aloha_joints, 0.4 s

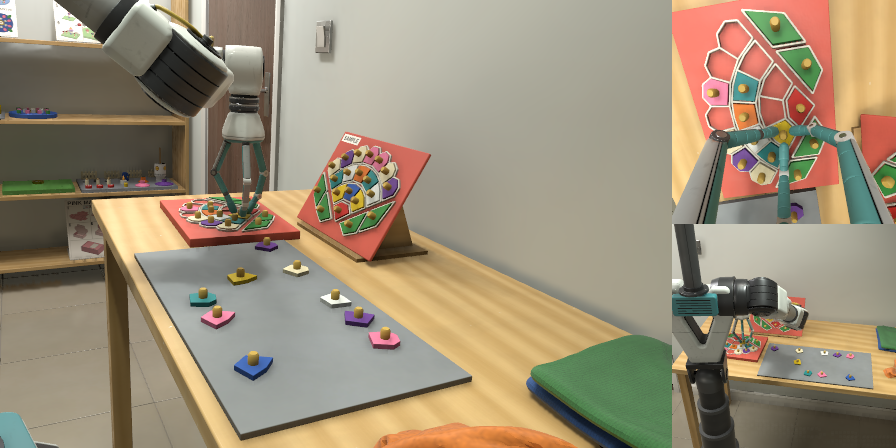R joints 48 24 -67 94 52 -94 112, 561 -76 817, 0 0 -100, 61 -79 0, 19, tips 0 -16 199, 14 8 199, -14 8 199. Torso joints 448. Base. Camera -68 -1098 1125, 63 73 -26, 76 -64 6
[0.838, 0.427, -1.164, 1.632, 0.911, -1.643, 1.956, 0.11, 0.000, -0.016, 0.199, 0.014, 0.008, 0.199, -0.014, 0.008, 0.199, 0.448, 0.000, 0.000, 0.000]

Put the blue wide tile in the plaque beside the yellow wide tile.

[0.867, 0.544, -1.159, 1.793, 0.984, -1.692, 1.736, 0.12, 0.000, -0.017, 0.199, 0.015, 0.008, 0.199, -0.015, 0.008, 0.200, 0.448, 0.000, 0.000, 0.000]
